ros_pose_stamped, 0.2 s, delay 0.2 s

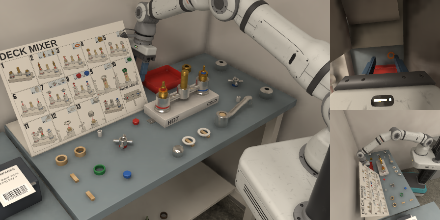R 703 331 61, -10 20 -97, 92 40 -1, 53. Camera -453 610 725, 78 -27 -57, -29 -95 4
pose: {position: {x: 0.7035, y: 0.3314, z: 0.0606}, orientation: {x: -0.545, y: -0.831, z: -0.058, w: 0.100}}
gripper: {position: 0.0530}

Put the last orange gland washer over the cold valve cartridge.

pose: {position: {x: 0.7144, y: 0.3389, z: 0.0379}, orientation: {x: -0.546, y: -0.830, z: -0.060, w: 0.098}}
